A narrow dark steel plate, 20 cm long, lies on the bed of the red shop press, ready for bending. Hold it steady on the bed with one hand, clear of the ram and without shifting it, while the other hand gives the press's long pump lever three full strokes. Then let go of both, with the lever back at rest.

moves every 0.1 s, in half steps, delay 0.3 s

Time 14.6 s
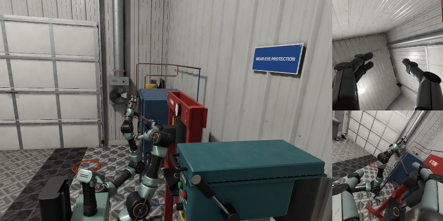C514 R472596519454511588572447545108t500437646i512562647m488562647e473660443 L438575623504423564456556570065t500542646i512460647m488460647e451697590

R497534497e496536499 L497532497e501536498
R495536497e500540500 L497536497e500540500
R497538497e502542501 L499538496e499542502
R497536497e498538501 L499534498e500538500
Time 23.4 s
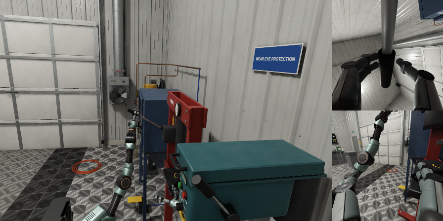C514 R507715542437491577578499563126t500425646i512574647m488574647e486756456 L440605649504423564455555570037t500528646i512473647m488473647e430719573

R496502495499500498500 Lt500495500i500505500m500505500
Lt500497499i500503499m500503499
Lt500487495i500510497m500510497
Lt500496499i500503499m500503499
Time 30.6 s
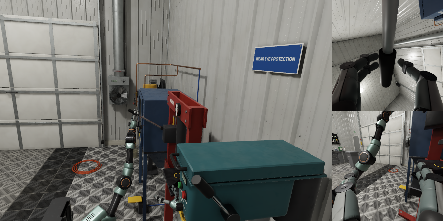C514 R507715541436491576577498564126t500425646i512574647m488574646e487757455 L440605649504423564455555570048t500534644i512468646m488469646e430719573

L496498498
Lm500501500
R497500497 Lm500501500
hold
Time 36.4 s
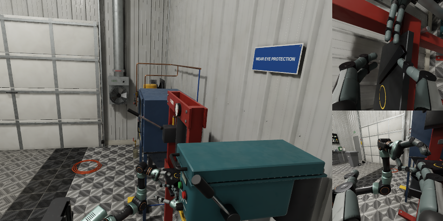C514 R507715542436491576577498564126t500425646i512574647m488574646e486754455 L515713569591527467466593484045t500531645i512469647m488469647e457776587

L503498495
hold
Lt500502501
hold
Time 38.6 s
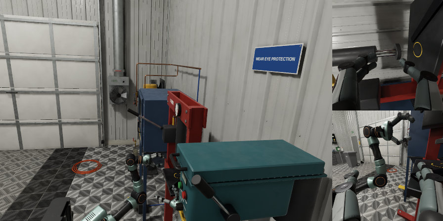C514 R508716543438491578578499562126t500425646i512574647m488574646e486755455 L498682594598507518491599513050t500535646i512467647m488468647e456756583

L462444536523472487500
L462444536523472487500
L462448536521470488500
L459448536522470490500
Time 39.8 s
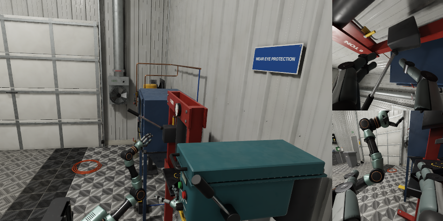C514 R508716543438491578578499562126t500425646i512574647m488574646e486755455 L473648621566464566491584554050t500535646i512467647m488468647e455746578

L452450529521468494500
L452450526521468494500
L452450524521468494500
L451454522519468492500
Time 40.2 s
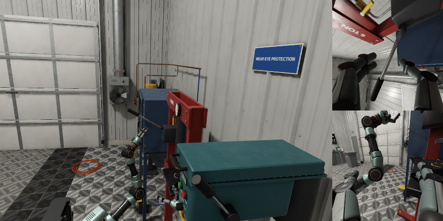C514 R508716543438491578578499562126t500425646i512574647m488574646e486755455 L463638628547451573482576563050t500535646i512467647m488468647e454743578

L451452522521468494500
L451452522521468494500
L451454522523470494500
L449456523523470494500
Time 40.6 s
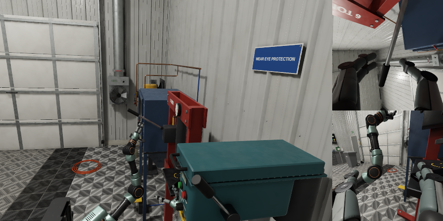C514 R508716543438491578578499562126t500425646i512574647m488574646e486755455 L453627634526438574470567567050t500535646i512467647m488468647e452740578

L455458527522474495500
L473454527515484496500
L490454532
L499458527
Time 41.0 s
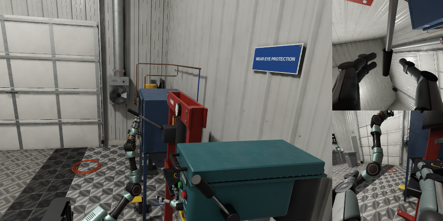C514 R508716543438491578578499562126t500425646i512574647m488574646e486755455 L442617640508426567457558569050t500535646i512467647m488468647e447736579

L499466521t500495500i500504500m500504500
L497474515t500495499i500503499m500503499
L498480510t500485497i500511498m500511498
Lt500495499i500504499m500504499
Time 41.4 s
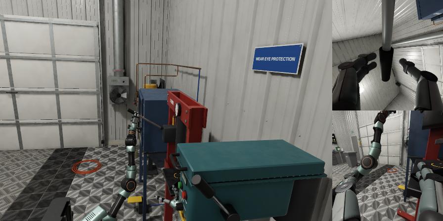C514 R508716543438491578578499562126t500425646i512574647m488574646e486755455 L440609647503423564454555570050t500535646i512467647m488468647e438726576

L499494498t500487497i500511498m500511498
L499498498t500505501i500497501m500497501
hold
Lt500508502
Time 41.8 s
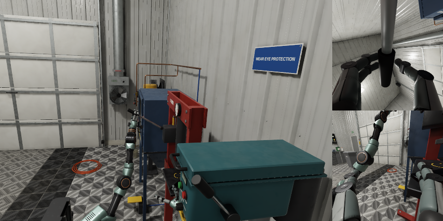C514 R508716543438491578578499562126t500425646i512574647m488574646e486755455 L440606649504423564454555570032t500524644i512475645m488475645e430720573

hold
hold
R498498494
L496498495
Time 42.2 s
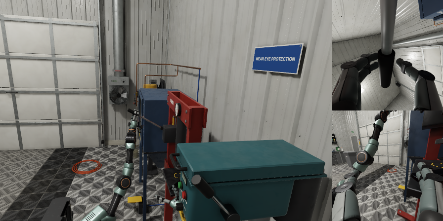C514 R508716543438491578578499562126t500425646i512574647m488574646e486755455 L440606649504423564454555570039t500528645i512473646m488473646e430719573

hold
hold
hold
Lt500495500i500505500m500504500
hold
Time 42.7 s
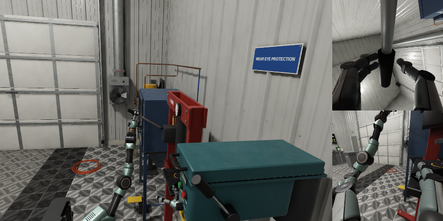C514 R508716542438491578578499562126t500425646i512574647m488574646e486756455 L440606649504423564454555570039t500529645i512472646m488472646e430719573

Lt500495500m500504500
Lt500495500i500504500m500504500
Lt500495500i500504500m500504500
Lt500495500i500504500m500504500
Lt500495500i500504500m500504500
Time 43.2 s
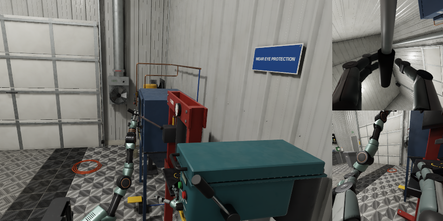C514 R508716542438491578578499562126t500425646i512574647m488574646e486756455 L440606649504423564454555570031t500524645i512477646m488476646e430719573

Lt500495500i500504500m500504500
Lt500495500i500504500m500504500
Lt500495500i500504500m500504500
Lt500495500i500504500m500501500
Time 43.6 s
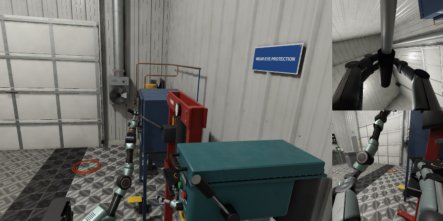C514 R508716542438491578578499562126t500425646i512574647m488574646e486756455 L440606649504423564454555570020t500518645i512481646m488480646e430719573

Lt500495500i500504500m500499500
Lt500501500i500504500
Li500504500
Li500505500
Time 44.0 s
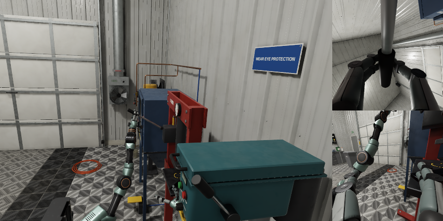C514 R508716542438491578578499562126t500425646i512574647m488574646e486756455 L440606649504423564454555570011t500513646i512485646m488483647e430719573

Li500505500
Lt500499500i500501500m500501500
Lt500488495i500508496m500509497
Lt500481491i500513493m500514495
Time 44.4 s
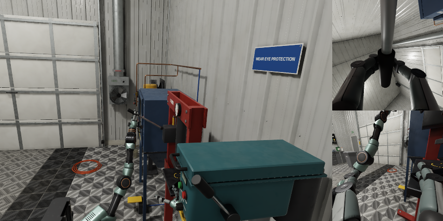C514 R508716542438491578578499562126t500425646i512574647m488574646e486756455 L440606649504423564454555570011t500514646i512490647m488482647e430719573

Lt500486494i500510495m500510496
Lt500487494i500511495m500511496
Lt500487493i500511495m500511496
Lt500484491i500512494m500513495
Lt500482489i500514493m500514494
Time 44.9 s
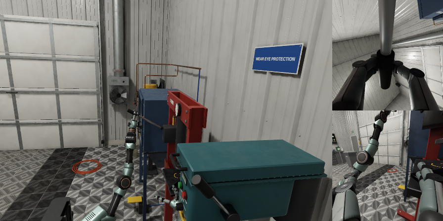C514 R508716543438491578578499562126t500425646i512574647m488574646e486756455 L440606650504423564454556569000t500507643i512494644m488487645e430719574

Lt500480488i500514493m500515493
R496500495 Lt500479487i500515492m500515493
Lt500478487i500515492m500515493
R497502497 Li500515492
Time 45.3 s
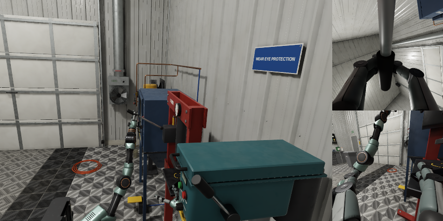C514 R508716543438491578578499562126t500425646i512574647m488574646e486756455 L439606650504423564454556569000t500505642i512497643m488490644e430719574

R497502497
R496502495499500498500 Li500516492
R498504494
R498504494497500500500 Lm500514493
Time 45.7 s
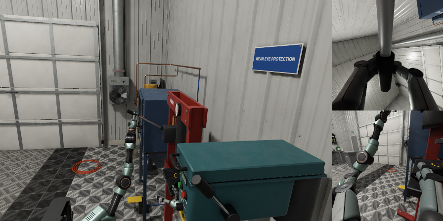C514 R508716543438491578578499562126t500425646i512574647m488574646e487757456 L439606650504423564454556569000t500504642i512498643m488493643e430719574

hold
hold
hold
hold
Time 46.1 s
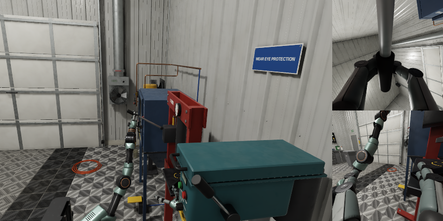C514 R508717543438492578578498562126t500425646i512574647m488574646e487757456 L439606650504423564454556569000t500504642i512498643m488493643e430719574

R499504496
hold
hold
L499500486502500496500m500515492
Rm500499501 L492510484502500493500
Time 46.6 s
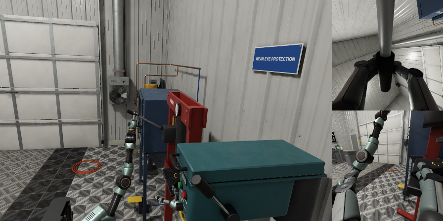C514 R508717543438492578578498562126t500425646i512574647m488574646e487757456 L439606650504423564454556569000t500504642i512498643m488493643e430719574

L483530483504500489500
L478546482505500483500i500515492
L475562482505500478500
L475574482507500474500i500516492m500514493
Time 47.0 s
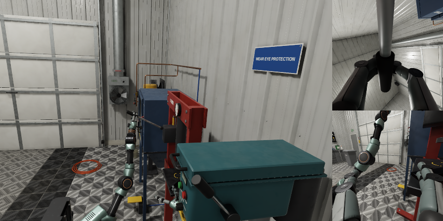C514 R508717543438492578578498562126t500425646i512574647m488575647e487758456 L438608650502423564456557570000t500504642i512498643m488493643e433722575

L479578481507500474500
L483580483507500474500
Rm500498500 L489582483507498474500
L495582484505498475500
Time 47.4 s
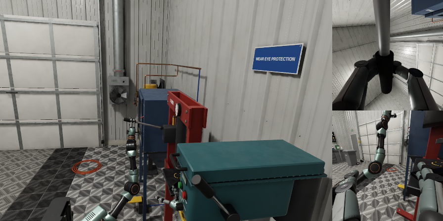C514 R508717543438492578578498562126t500425646i512574647m488574647e487758456 L432623649489422561466561572000t500503642i512498644m488494643e444739584

L499576486505500475500i500518491m500512494
L503566485505498478500
L503548485504498486500
L503530485504498492500
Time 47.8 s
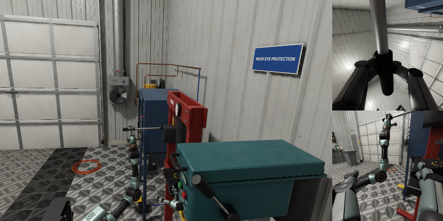C514 R508717543438492578578498562126t500425646i512574647m488574646e487758456 L430641649475423559478564574000t500503642i512497644m488496643e445760594

L500514484
Lt500478485i500519489m500513493
hold
Rm500499501
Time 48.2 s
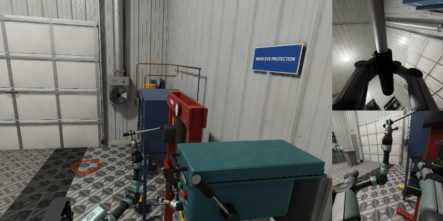C514 R508717543438492578578498562126t500425646i512574647m488574646e487758456 L431649649467425557484564575000t500503642i512496645m488495643e443769597

L500508484
L500502484500500503500
L497490484499500506500
L497466484499498514500
L495440484498498520500
Rm500498500 L497422484497500525500
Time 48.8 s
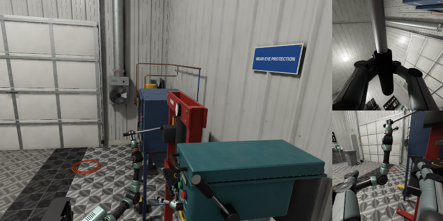C514 R508717543438492578578498562126t500425646i512574647m488575647e487758456 L431649649467425557484564575000t500503642i512496644m488495643e444769597

L503414485496500527500
L510412487496500527500
L516410487497500528500
L522412490497500528500
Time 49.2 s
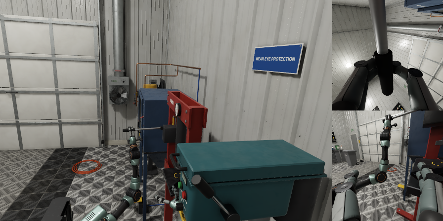C514 R508717543438492578578498562126t500425646i512574647m488574647e487758456 L430638649476423559476564573000t500503642i512497644m488496643e445759593

L528412490496500527500t500479487i500517492
L528424490498500523500
L528436490498500520500
Rm500499501 L524450491497500515500t500478486m500514492
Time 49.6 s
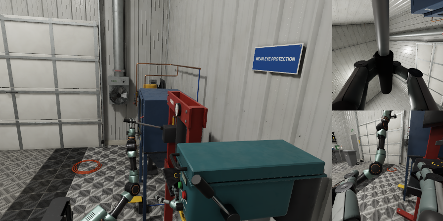C514 R508717543438492578578498562126t500425646i512574647m488574646e487758456 L433620650491422562464560571000t500502641i512498643m488495643e443738584

L520462489499502511500
L510478487
Rm500498501 L501494486502502499500
L493512482502500493500
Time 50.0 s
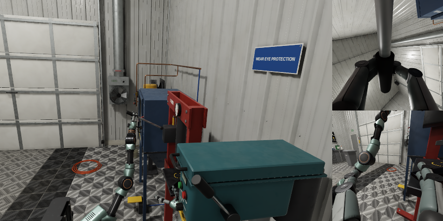C514 R508717543438492578578498562126t500425646i512574647m488574646e487758456 L439607651502423564455557569000t500502642i512499644m488495643e431721574

L486528480506500488500m500515492
Rm500498501 L481540480505500483500
L478556479506500479500
L475570479505500475500
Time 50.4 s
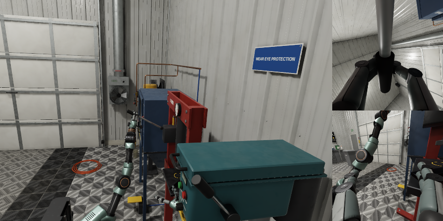C514 R508717543438492578578498562126t500425646i512574647m488574647e487758456 L439607651503424564455556569000t500502642i512498644m488495643e431720574

L478580479506500472500i500517491
L482582481507500474500
L488584482509500472500
L493584482507500474500i500518490
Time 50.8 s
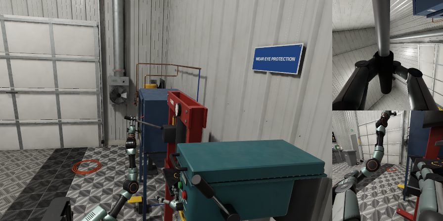C514 R508717543438492578578498562126t500425646i512574647m488574647e487758456 L433619650493422562463560571000t500502642i512498644m488496643e443737583

L499580483505498475500m500513493
L502570483505498478500
Rm500499500 L505552483506498482500
L503532482505498491500
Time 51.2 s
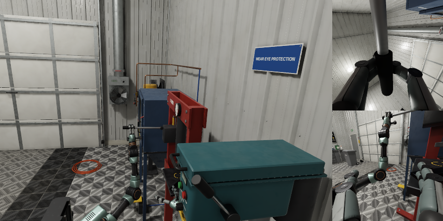C514 R508717543438492578578498562126t500425646i512574647m488574647e487758456 L430637649478423559476563573000t500502642i512497644m488496643e445758593

L500508482
L499490483499500506500
L496468483497500513500
L496442483498498520500
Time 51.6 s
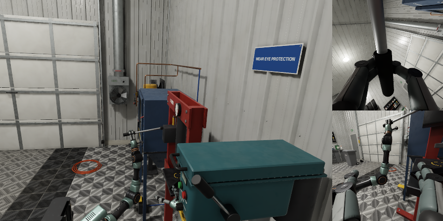C514 R508717543438492578578498562126t500425646i512574647m488573647e487758456 L430648649467425557484564575000t500502642i512497644m488497643e443769597

L499424483498498523500
L503416485496500527500
Rm500499500 L509412485497500528500i500519490
L514410486497500528500
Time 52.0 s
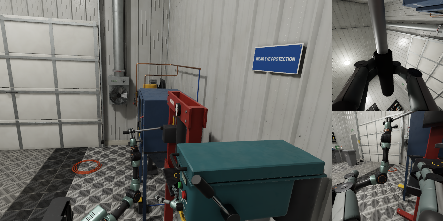C514 R508717543438492578578498562126t500425646i512574647m488574647e487758456 L430642649472424559479564574000t500502642i512497644m488497643e445763595

L521410488497500528500
L527414489497500528500
L530424489498500523500
L528438490498502520500
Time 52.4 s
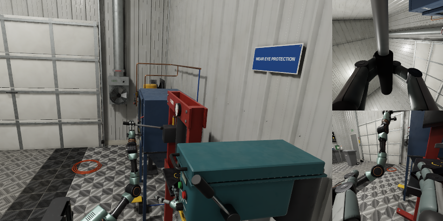C514 R508717543438492578578498562126t500425646i512574647m488574646e487758456 L432624649487422561467562571000t500502642i512498644m488496643e445744586

L525448490497502515500
L520462489499500511500
L511476486
Rm500499501 L503492485502500499500
